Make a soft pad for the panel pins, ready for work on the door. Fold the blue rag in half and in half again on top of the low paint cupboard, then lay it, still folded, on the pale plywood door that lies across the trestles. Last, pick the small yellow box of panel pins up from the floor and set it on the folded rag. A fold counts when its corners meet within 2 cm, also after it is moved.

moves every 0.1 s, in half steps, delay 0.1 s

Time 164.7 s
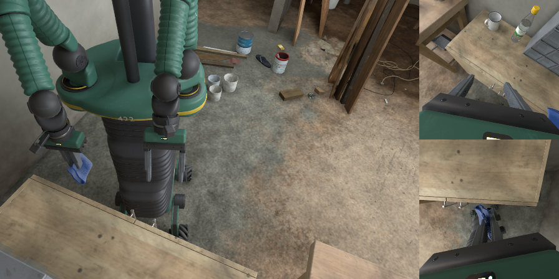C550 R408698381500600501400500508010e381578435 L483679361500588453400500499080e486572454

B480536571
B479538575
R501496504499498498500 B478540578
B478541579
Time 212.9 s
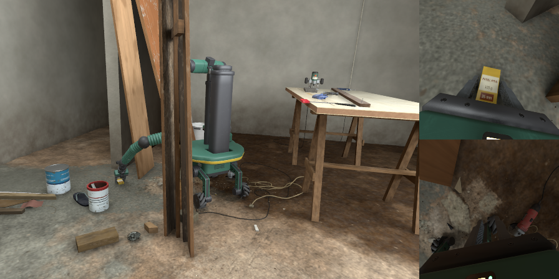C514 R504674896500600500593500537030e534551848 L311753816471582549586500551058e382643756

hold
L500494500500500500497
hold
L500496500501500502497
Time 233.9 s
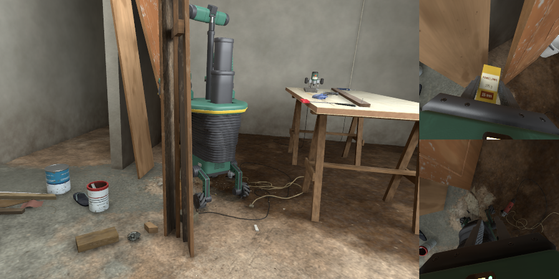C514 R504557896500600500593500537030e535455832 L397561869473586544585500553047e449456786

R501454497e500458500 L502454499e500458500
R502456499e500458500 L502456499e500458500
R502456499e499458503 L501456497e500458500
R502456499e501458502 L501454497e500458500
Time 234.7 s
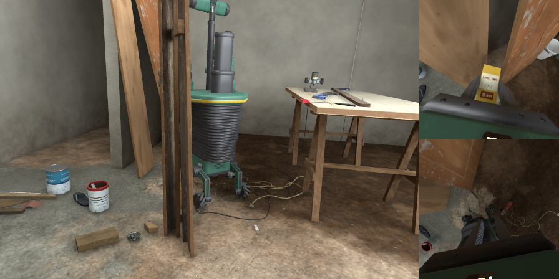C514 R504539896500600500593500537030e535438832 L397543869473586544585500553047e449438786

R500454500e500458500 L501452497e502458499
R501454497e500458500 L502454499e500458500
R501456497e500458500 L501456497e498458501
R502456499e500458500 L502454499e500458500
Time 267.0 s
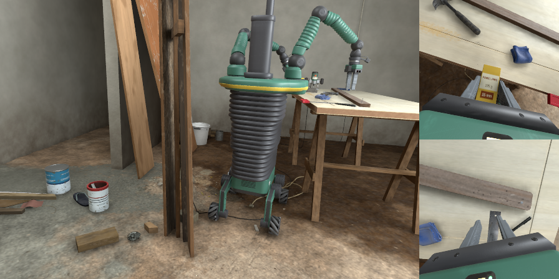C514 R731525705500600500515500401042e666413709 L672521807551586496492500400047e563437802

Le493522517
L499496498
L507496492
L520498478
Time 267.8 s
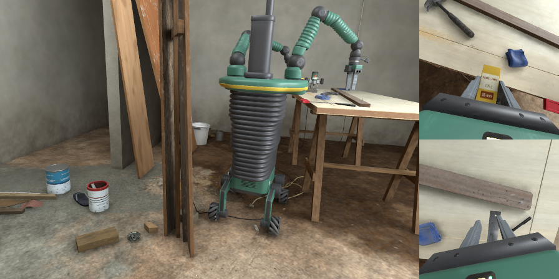C514 R731526705500600500515500401042e666413709 L678521801551586495492500400047e570440802

L563498436
L564498438499502498500
L564498438499504498500
L564498438
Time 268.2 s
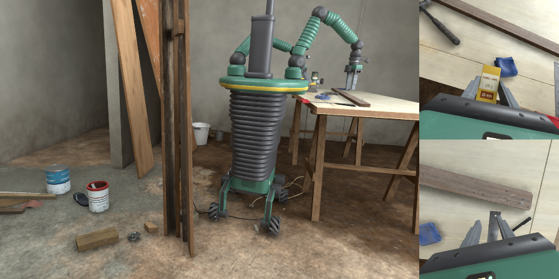C514 R731526705500600500515500401042e666413709 L692522788551586495490500400047e584443797

L564498438502502499500
L562502439502502499500
L556510444
L544520455501502497500e549538473
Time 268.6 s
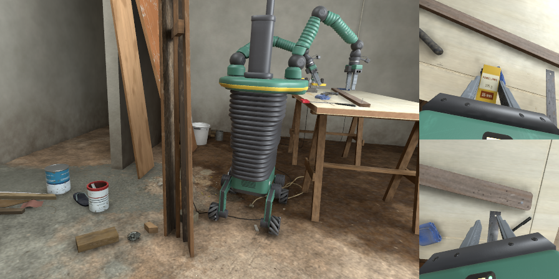C514 R731526705500600500515500401042e665413709 L709523773551586494488500401047e598448789

L528532471e534542491
L513540486e522540502
L503536496e512528505
L497526499
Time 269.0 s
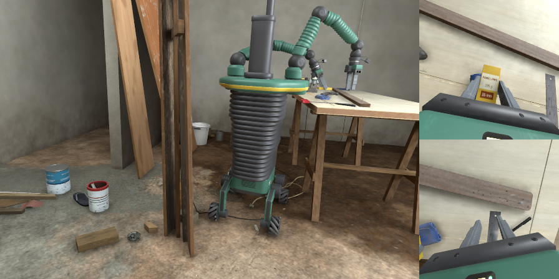C514 R731526705500600500515500401042e665413709 L716530766551586494487500401047e605456786

L496512500
hold
L497496499
hold
L497498499
L497504499
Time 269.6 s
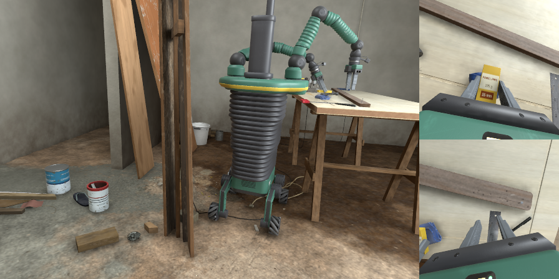C514 R731526705500600500515500401042e665413709 L716534766551586494487500401047e606457786

L496512497
L496516497
L499518498
L502512499
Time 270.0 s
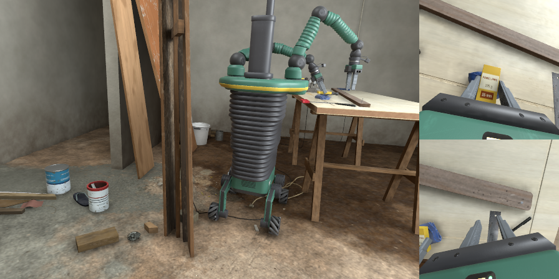C514 R731526705500600500515500401042e665413709 L716537766551586493487500401047e606458786

L503506501e509522504
L503504501e508526507
L504504503e508522502
L503504501
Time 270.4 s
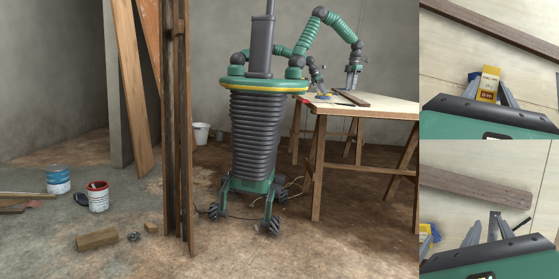C514 R731526705500600500515500401042e665413709 L717540766551586493487500401047e607462787

L502504499
L499506498
L497506499
hold
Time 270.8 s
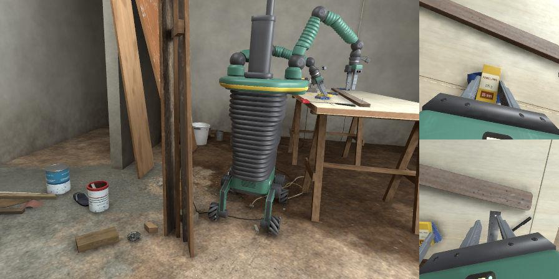C514 R731526705500600500515500401042e665413709 L718542767551586493487500401047e608464787

L497498499
hold
hold
R506498506503496494500
R512500514508490486500
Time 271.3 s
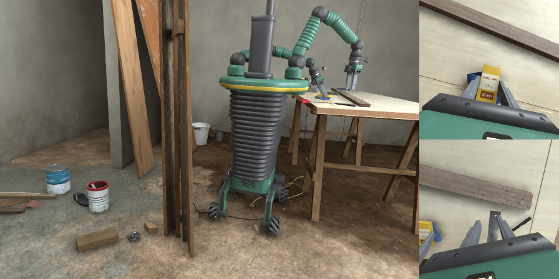C514 R731526706501600500515500401042e665413709 L718542767551586493487500401047e608464787

R520500521512486480500
R526500527514482476500
R530500529517480473500
R529500528516480471500
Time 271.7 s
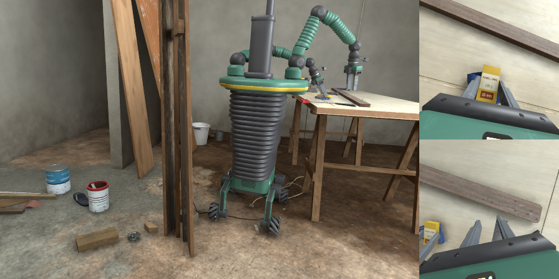C514 R736527711515598510527506404042e663412708 L718542767551586493487500401047e608464787

R529500528516480471500
R528498530516480471500
R528498530517480473500
R527498529517480473500
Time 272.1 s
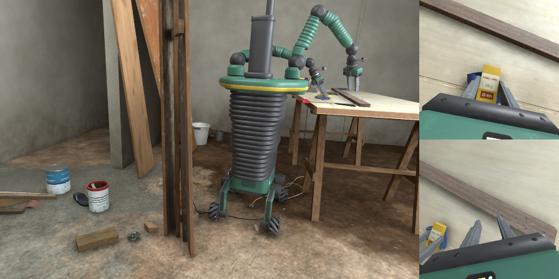C514 R742527716530593523540509409042e662412705 L718542767551586493487500401047e608464787

R527498529516480471500e522508461
R527498529518480470500e526512456
R527496529519480472500e531518456
R528496530519480472500
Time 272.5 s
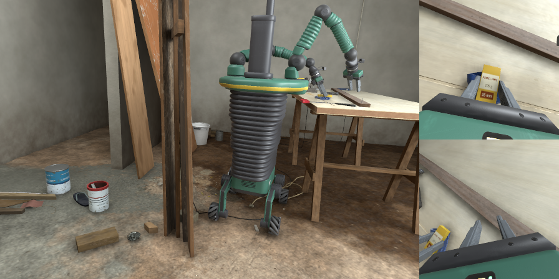C514 R749528723545580540557509418042e666413699 L718542767551586493487500401047e608464787

R526496531518480470500
R526494531518480470500
R525494529516482471500
R524494528516482471500
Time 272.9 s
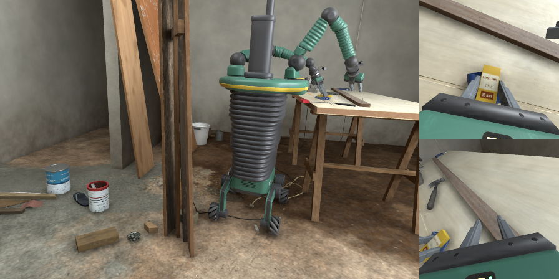C514 R754528729552566554568506427042e673418690 L718542767551586493487500401047e608464787

R520494523514484476500
R514496517511488483500
R507496508506494490500
hold
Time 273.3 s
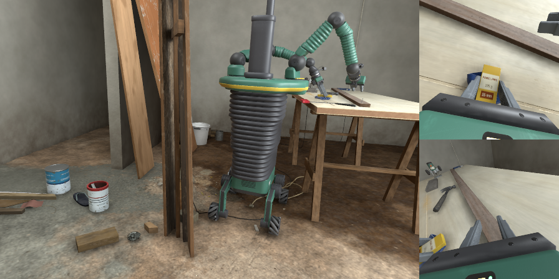C514 R759528734555551566577501436042e681425684 L718542767551586494487500401047e608464787

hold
hold
L497498499500500500515
hold
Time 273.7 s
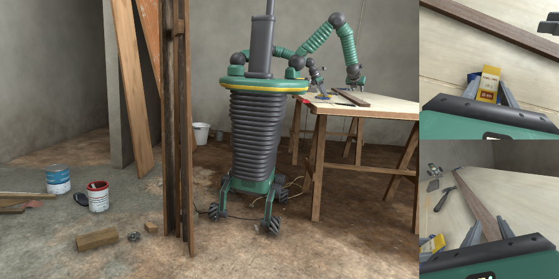C514 R759528734555550567577500436042e682426683 L718542767551586493487500401048e608464787

hold
hold
hold
hold
hold
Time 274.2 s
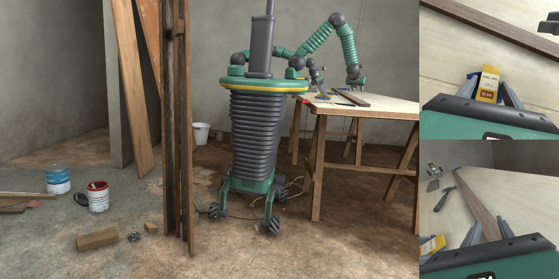C514 R759528734555550567577500436042e682426683 L718543767551586493487500401062e608464787

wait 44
L498496496e503510501
L497496495e503510501
L497496495
L497492495
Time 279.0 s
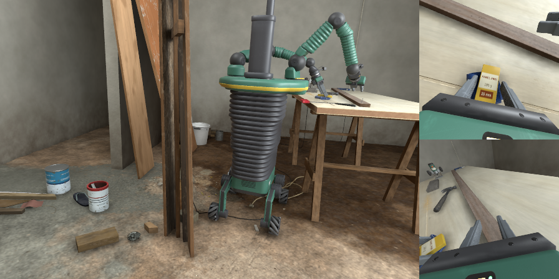C514 R759528734555550567577500436042e682426683 L718543766551586493487500401062e608465788

L496480497
L497470499
L496462500
L491456500500500500518
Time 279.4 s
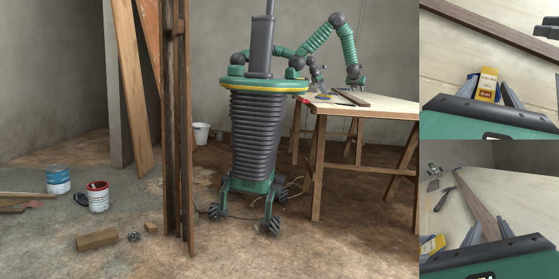C514 R759528734555550567577500436042e682426683 L718539766551586493487500401062e608463787

L484452500
L470444503
L453434505e462456518
L442426507e452450521
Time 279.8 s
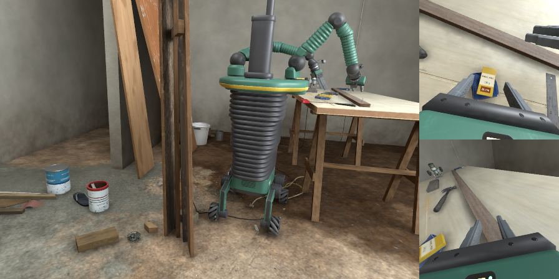C514 R759528734555550567577500436042e682426683 L715530766551586494487500401080e604457788

L438422507e449448519
L439422506e448450513
L443426504e450456509
L452440504e460468506
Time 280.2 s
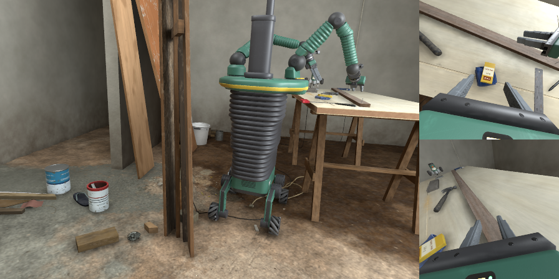C514 R759528734555550567577500436042e682426683 L703514768552585494487500401080e592445793

L465458503
L480476502
hold
hold
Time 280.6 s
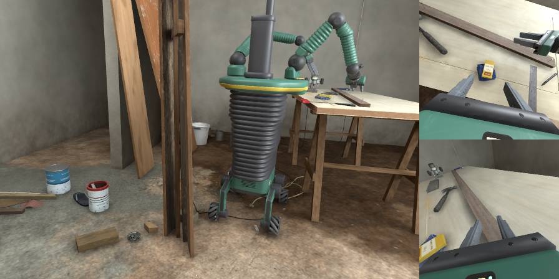C514 R759528734555550567577500436042e682426683 L695505769551585494487500401080e585440794

hold
hold
hold
hold
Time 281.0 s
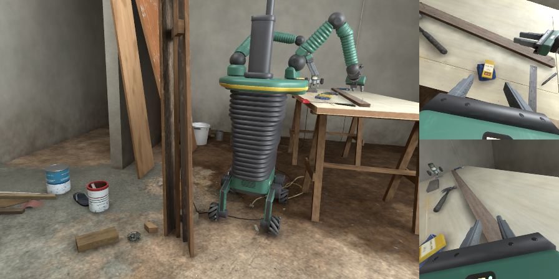C514 R759528734555550567577500436042e682426683 L695505769551586493487500401080e585440794

hold
hold
hold
hold
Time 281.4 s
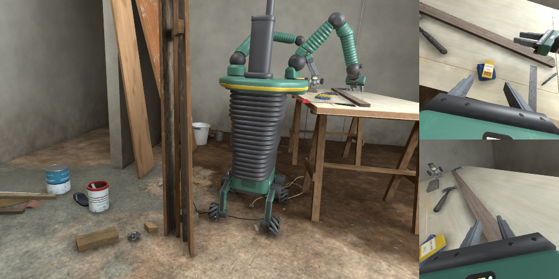C514 R759528734555550567577500436042e682426683 L695505769551586493487500401080e585440794

done
